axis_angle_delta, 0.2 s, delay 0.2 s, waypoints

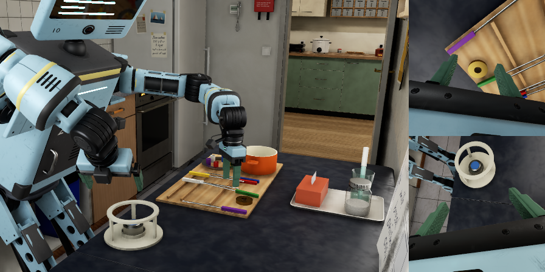R 433 -299 985, -18 59 -79, 95 30 0, 110. L 580 159 858, 0 0 -100, -66 75 -1, 68. Base. Camera 963 -1102 1369, -34 90 -27, 93 36 2

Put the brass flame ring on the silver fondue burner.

right position: 0.0 0.0 0.1; rotation: 0.67 -0.41 0.63 0.5
left position: 3.6 5.0 -0.6; rotation: 0.02 -0.01 1.00 4.4
base: 0.0 0.0 0.0
